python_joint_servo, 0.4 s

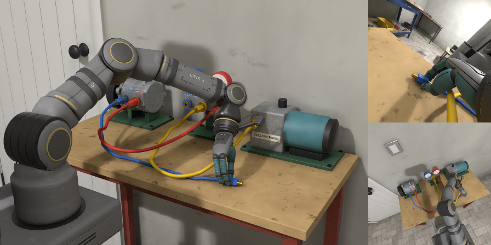R joints -6 59 -45 75 4 90 147, 397 -241 14, -11 -22 -97, -99 -5 12, 11, tips 13 26 104, 18 50 106, 7 48 105. Torso joints 486. Base. Camera -439 -690 513, 77 53 -35, 56 -83 -2
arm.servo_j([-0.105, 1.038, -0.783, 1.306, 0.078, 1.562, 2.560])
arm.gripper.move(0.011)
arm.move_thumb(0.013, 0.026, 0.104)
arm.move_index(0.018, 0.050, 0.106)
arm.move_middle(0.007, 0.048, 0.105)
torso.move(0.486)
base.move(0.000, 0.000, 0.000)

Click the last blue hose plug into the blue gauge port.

arm.servo_j([-0.145, 0.935, -0.828, 1.452, 0.051, 1.538, 2.553])
arm.gripper.move(0.000)
arm.move_thumb(0.015, 0.051, 0.094)
arm.move_index(0.017, 0.029, 0.097)
arm.move_middle(0.004, 0.038, 0.101)
